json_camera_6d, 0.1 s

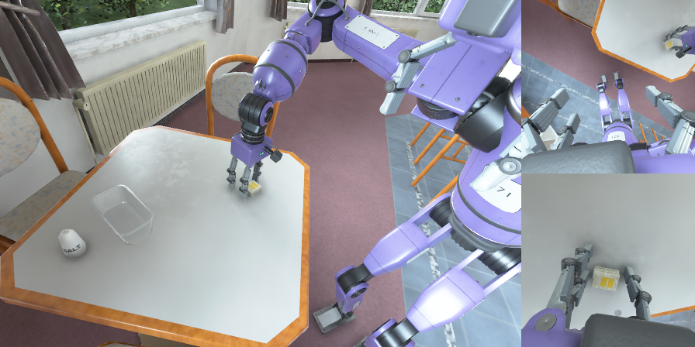R -42 26 788, -12 75 65, 68 -42 61, 66. L 200 -37 293, -13 75 65, -44 -64 64, 128. Camera 1347, 13 -75 -65
{"right": {"position": [-0.042, 0.026, 0.788], "rotation": [-0.727, -0.516, 0.453, 0.676, -0.419, 0.607], "gripper": 0.066}, "left": {"position": [0.200, -0.037, 0.293], "rotation": [-0.890, 0.201, -0.410, -0.437, -0.636, 0.636], "gripper": 0.128}}

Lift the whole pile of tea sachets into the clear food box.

{"right": {"position": [-0.042, 0.026, 0.788], "rotation": [-0.727, -0.516, 0.453, 0.676, -0.419, 0.607], "gripper": 0.042}, "left": {"position": [0.200, -0.037, 0.293], "rotation": [-0.890, 0.201, -0.410, -0.437, -0.636, 0.637], "gripper": 0.128}}
